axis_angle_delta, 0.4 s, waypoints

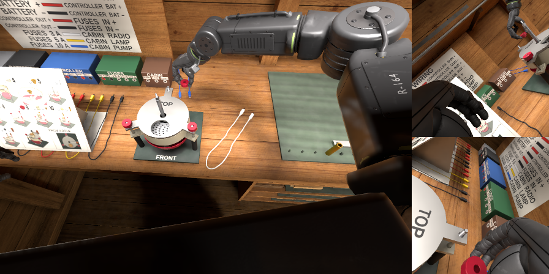R 593 -7 1006, -3 -1 -100, 63 78 -3, 23, tips 13 20 104, 20 56 106, 5 56 105, -8 36 47, -19 35 43. L 341 441 1031, 37 -21 -91, -78 45 -42, 32, tips 13 -17 105, 20 -62 105, 5 -61 105, -8 -34 56, -18 -33 50. Base. Camera 119 -8 1443, 49 -8 -87, -15 -99 0

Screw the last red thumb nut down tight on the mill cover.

right position: 0.8 6.0 0.2; rotation: 0.08 -0.07 0.99 5.2; gripper: 0.8; thumb: 0.0 0.9 -0.2; index: -0.1 -0.8 -0.3; middle: 0.0 -0.2 0.0; ring: 0.0 0.0 0.1; little: 0.0 0.0 0.0
left position: 0.0 0.0 0.0; gripper: 3.2; thumb: 0.0 0.0 0.0; index: 0.0 -0.1 0.0; little: 0.0 0.0 0.0
base: 0.0 0.0 0.0
